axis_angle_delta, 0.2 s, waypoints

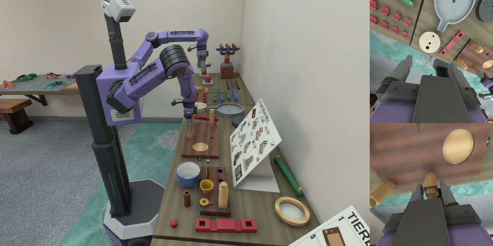R 396 -80 886, 0 0 -100, -26 -97 -1, 45. L 557 319 1117, -1 1 -100, 0 -100 -1, 94. Base. Camera 247 -1053 1434, 11 87 -47, 99 -15 -4

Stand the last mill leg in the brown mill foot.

right position: 0.0 0.0 2.2
left position: 0.0 0.0 0.0
base: 0.0 0.0 0.0
